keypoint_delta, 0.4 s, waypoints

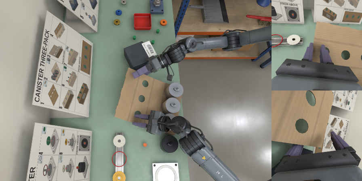R 31 868 374, -85 36 -38, -23 -91 -35, 92. L 27 882 156, -82 53 20, 24 0 97, 26. Base. Camera 954, 2 95 32, 100 -3 0

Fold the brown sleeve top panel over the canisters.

R500500500 L500500499504499516497500487 B500500500
